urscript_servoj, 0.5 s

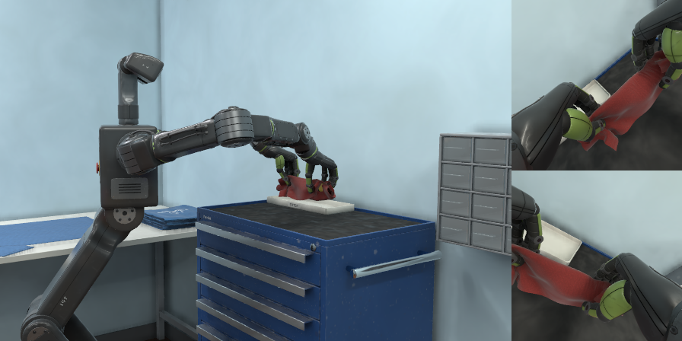R joints 111 45 -111 92 -89 38 -146, 602 -154 112, 8 24 -97, 93 33 16, 32, tips 18 17 125, 21 63 126, 4 64 125, -12 63 122, -28 58 109. L joints 98 16 -89 98 52 -85 93, 548 -27 116, 18 -11 -98, -98 -13 -16, 0, tips 16 -40 123, 22 -55 125, 4 -54 125, -12 -49 122, -28 -51 109. Torso joints 433. Base. Camera -44 -1848 343, 25 96 -10, 97 -25 0
servoj([1.9394, 0.7905, -1.9405, 1.6003, -1.5498, 0.6564, -2.5560]) # right
rq_move(171) # right
set_thumb([0.018, 0.017, 0.125]) # right
set_index([0.021, 0.063, 0.126]) # right
set_middle([0.004, 0.064, 0.125]) # right
set_ring([-0.012, 0.063, 0.122]) # right
set_little([-0.028, 0.058, 0.109]) # right
servoj([1.7111, 0.2710, -1.5497, 1.7052, 0.9007, -1.4881, 1.6217]) # left
rq_move(255) # left
set_thumb([0.016, -0.040, 0.123]) # left
set_index([0.022, -0.055, 0.125]) # left
set_middle([0.004, -0.054, 0.125]) # left
set_ring([-0.012, -0.049, 0.122]) # left
set_little([-0.028, -0.051, 0.109]) # left
set_torso([0.433])
set_base([0.000, 0.000, 0.0000])

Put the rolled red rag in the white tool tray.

servoj([1.8884, 0.5025, -1.9636, 1.4273, -1.8053, 0.5190, -2.2242]) # right
rq_move(211) # right
set_thumb([0.016, 0.041, 0.120]) # right
set_index([0.020, 0.048, 0.121]) # right
set_middle([0.004, 0.060, 0.123]) # right
set_ring([-0.013, 0.059, 0.120]) # right
servoj([1.7037, 0.5237, -1.6011, 1.7376, 0.7943, -1.3010, 1.4563]) # left
set_thumb([0.017, -0.055, 0.117]) # left
set_index([0.020, -0.045, 0.122]) # left
set_middle([0.004, -0.051, 0.123]) # left
set_ring([-0.012, -0.050, 0.122]) # left
set_little([-0.028, -0.052, 0.109]) # left
set_base([0.000, 0.000, -0.0002])
